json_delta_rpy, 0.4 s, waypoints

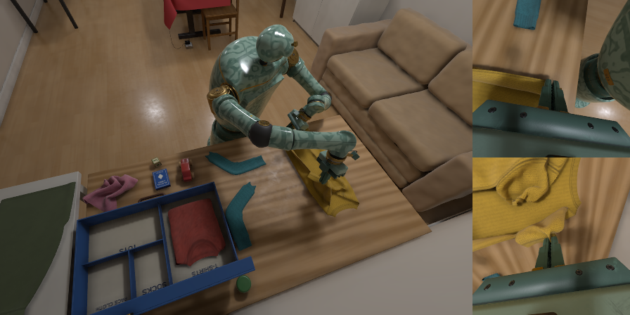R 681 -152 886, 15 -19 -97, 91 -36 22, 3. L 384 -17 818, -26 -52 -82, -89 45 0, 3. Base. Camera 694 -720 1677, -37 40 -84, 70 71 4

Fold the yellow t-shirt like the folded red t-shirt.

{"right": {"position": {"x": 13.5, "y": 26.6, "z": -28.3}, "rotation": {"roll": -1.6, "pitch": -0.3, "yaw": 3.6}, "grip": 0.01}, "left": {"position": {"x": 6.4, "y": 13.0, "z": -10.6}, "rotation": {"roll": -4.0, "pitch": 2.3, "yaw": -0.1}, "grip": 0.00}, "base": {"forward": 0.1, "left": -0.2, "turn_left": 0.0}}
